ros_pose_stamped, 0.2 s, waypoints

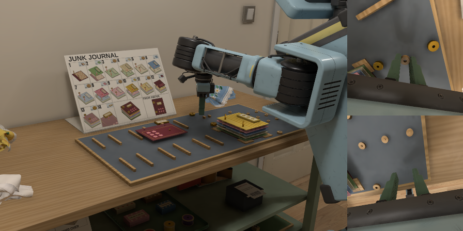R 365 -152 61, 0 0 -100, -1 -100 0, 31. L 597 93 53, 1 0 -100, 79 -61 1, 18. Base. Camera -486 1040 514, 76 -57 -32, -59 -81 3
right_pose: {position: {x: 0.3655, y: -0.1521, z: 0.0608}, orientation: {x: -1.000, y: 0.005, z: 0.001, w: 0.000}}
right_gripper: {position: 0.0311}
left_pose: {position: {x: 0.5965, y: 0.0927, z: 0.0534}, orientation: {x: 0.898, y: 0.440, z: 0.003, w: 0.003}}
left_gripper: {position: 0.0184}
base: {forward: 0.0000, left: 0.0000, turn_left: 0.000}

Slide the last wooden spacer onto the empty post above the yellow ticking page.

right_pose: {position: {x: 0.3328, y: -0.0784, z: 0.0608}, orientation: {x: -1.000, y: 0.001, z: 0.000, w: 0.000}}
left_pose: {position: {x: 0.5105, y: 0.0939, z: 0.1034}, orientation: {x: 0.898, y: 0.440, z: 0.001, w: 0.003}}
left_gripper: {position: 0.0001}
base: {forward: 0.0001, left: -0.0003, turn_left: 0.000}
